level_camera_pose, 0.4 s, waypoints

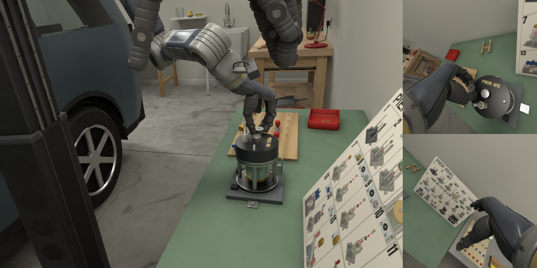R 2 41 250, 0 100 0, 100 0 -8, 96, tips 15 -12 123, 21 106 124, 4 106 125, -13 107 122, -28 104 102. L 115 296 659, -1 100 0, -87 0 -50, 17, tips 16 -30 125, 23 -62 125, 6 -62 126, -10 -40 61, -21 -40 56. Base. Camera 1288, -3 42 91, 100 8 0
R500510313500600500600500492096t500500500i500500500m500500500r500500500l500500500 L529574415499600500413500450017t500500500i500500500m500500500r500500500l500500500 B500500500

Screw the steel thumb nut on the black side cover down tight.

L529574415500600500404500529001t500485495i499506498m500508497r500500497l500499497
